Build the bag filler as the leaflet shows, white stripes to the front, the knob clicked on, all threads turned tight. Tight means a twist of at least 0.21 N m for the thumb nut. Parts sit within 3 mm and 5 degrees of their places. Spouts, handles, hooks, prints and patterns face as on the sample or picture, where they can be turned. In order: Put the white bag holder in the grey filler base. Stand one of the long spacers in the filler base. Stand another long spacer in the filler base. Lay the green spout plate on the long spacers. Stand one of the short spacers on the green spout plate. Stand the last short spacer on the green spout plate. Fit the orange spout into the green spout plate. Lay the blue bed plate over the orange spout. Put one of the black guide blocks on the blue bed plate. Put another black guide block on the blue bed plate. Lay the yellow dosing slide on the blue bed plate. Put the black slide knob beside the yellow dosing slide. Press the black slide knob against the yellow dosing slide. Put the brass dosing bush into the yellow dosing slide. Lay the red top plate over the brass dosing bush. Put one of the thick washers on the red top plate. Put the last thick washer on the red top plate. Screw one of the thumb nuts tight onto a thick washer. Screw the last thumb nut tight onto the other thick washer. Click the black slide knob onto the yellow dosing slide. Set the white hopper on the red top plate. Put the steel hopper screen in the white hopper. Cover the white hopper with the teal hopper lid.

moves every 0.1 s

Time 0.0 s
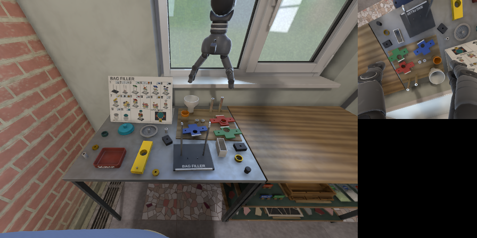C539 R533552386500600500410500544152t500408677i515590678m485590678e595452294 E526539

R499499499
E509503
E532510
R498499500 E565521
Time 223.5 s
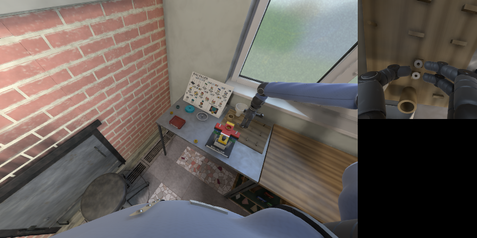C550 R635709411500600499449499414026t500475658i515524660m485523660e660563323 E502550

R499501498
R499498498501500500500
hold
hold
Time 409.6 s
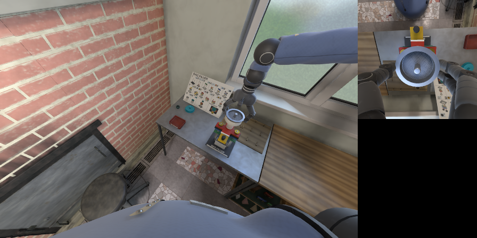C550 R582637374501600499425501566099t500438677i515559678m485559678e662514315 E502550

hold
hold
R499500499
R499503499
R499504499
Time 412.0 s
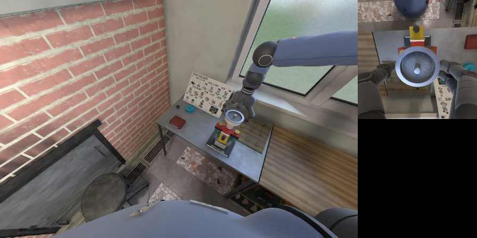C550 R582639374501600499425501566108t500434677i515564678m485564679e662515315 E502550

R498472498e502488492
R497464500t500505500i500497500m500497500e501486492
R492458508t500512500i500489500m500489500e495482498
R486461518e487481508
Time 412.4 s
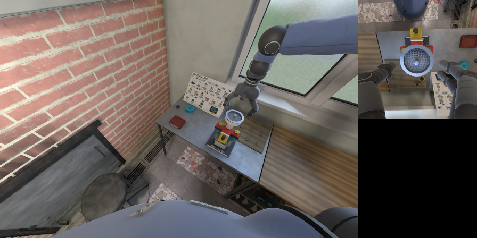C550 R581625376500600499425501566100t500438677i515561678m485561679e661508313 E502550

R478478531t500508500i500489500m500489500e478487522
R473500538t500505500i500489500m500489500e471497533
R472517541t500504500i500488500m500488500e469506538
R473524540t500505500i500488500m500488500e471511536
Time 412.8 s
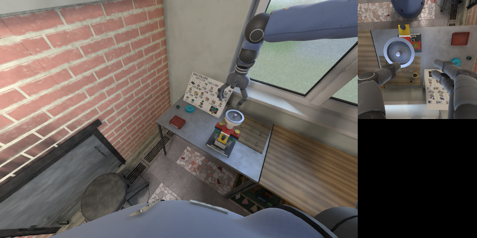C550 R571623391501600498425502566077t500447677i515547678m485547679e649505326 E502550

R474528537t500510500i500488500m500488500e472515534
R475529534t500511500i500488500m500488500e472518532
R475530535t500512500i500487500m500487500e470519532
R475530536t500512500i500487500m500487500e469520531
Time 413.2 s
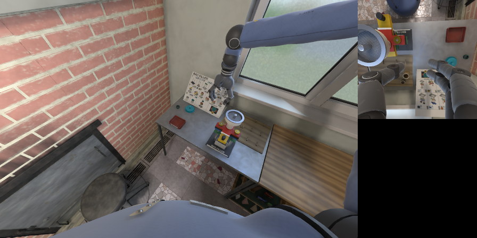C550 R561635406501600498425502566052t500459677i515533679m485533679e635510340 E502550

R474530537t500512500i500494500m500494500e469520529
R475530537t500513500i500494500m500494500e468523528
R475530536502499500500t500502499i500497499m500496499e466524527
R475530536t500504498i500492498m500493498e466525525
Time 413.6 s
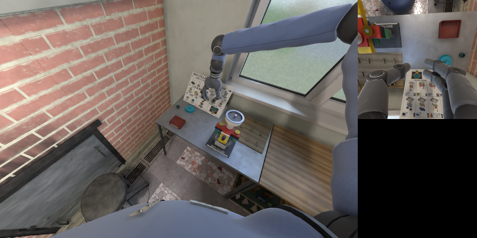C550 R552647421501600498425502566031t500472677i515525679m485525679e621519353 E502550

R475530536t500502499i500498499m500498499e464526524
R475530536t500508499i500497499m500497499e462527523
R475530536t500510498i500495499m500495499e459528522
R475530537t500500501i500502501m500502501e458529520
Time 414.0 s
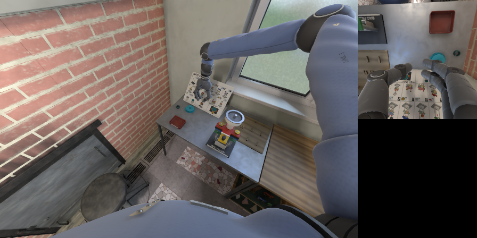C550 R542660436501600498424502565022t500476675i515521677m485520677e603529363 E502550

R476531536t500498501e455532519
R477532535t500496502e454533517
R478536533502500500500t500499501e453537515
R479538530e453539513
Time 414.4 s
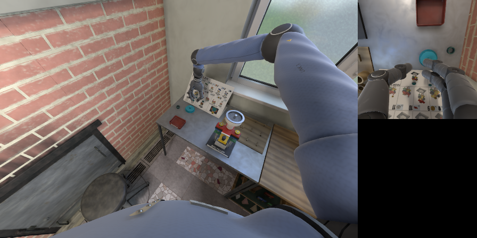C550 R532675454500600498424501565024t500476676i515523678m485522678e584542370 E502550

R482542525e454544509
R486543521e456545505
R491542514e465544501
R494537508e474546499
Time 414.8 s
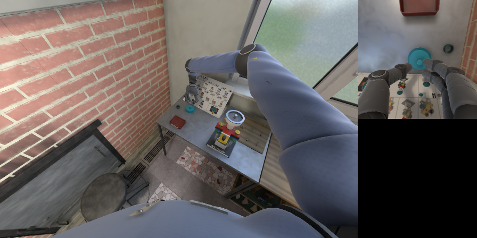C550 R526693463500600499424501565024t500476677i515523678m485522678e567558373 E502550

R499528502
R501518499
R500508499
hold
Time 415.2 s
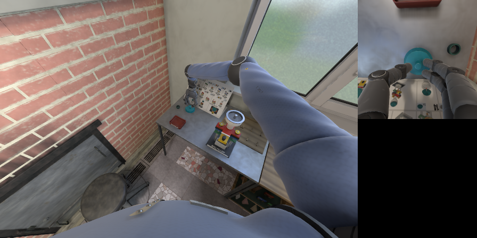C550 R525702464500600500424501565024t500476677i515523678m485522678e564567372 E502550

hold
hold
hold
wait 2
R501498498
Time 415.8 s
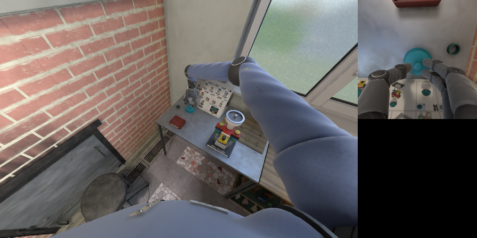C550 R525702464500600500424500565024t500476677i515523678m485522678e564567373 E502550

hold
hold
hold
R502502500
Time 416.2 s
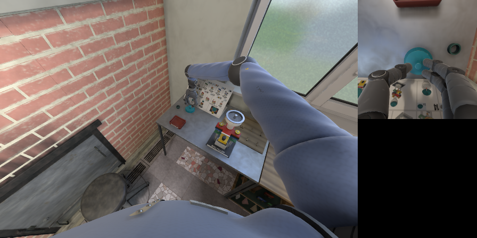C550 R526702464500600500424500565024t500476677i515523678m485522678e564567373 E502550

R505506502t500501500i500499500m500499500
R505510501t500504499i500497499m500497499
R502512499500500500500t500501500i500499500m500499500
R500512498
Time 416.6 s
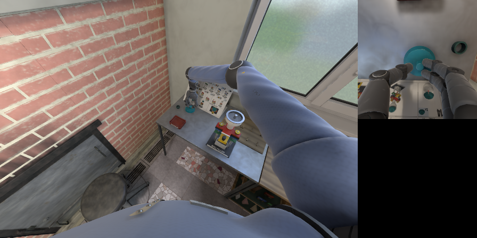C550 R527707465500600500424500565021t500478676i515521678m485521678e563571372 E502550

R499510499
hold
R499501498
hold
Rt500504500i500496500m500496500
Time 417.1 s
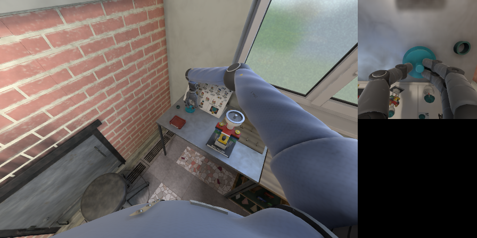C550 R527710465500600500424500565022t500477677i515522678m485521678e561573372 E502550

Rt500505500i500495500m500495500
Ri500495500m500495500
Rt500505500i500501500m500495500
Rt500505500i500502500m500495500
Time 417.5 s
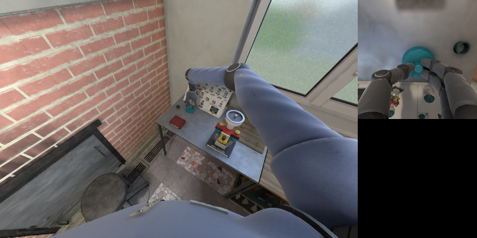C550 R527710465500600500424500565014t500482677i515518678m485517678e561573372 E502550

Rt500501500i500499500m500499500
Rt500503498i500494499m500496498
Rt500507496i500491497m500493496
Rt500511495i500490497m500491496
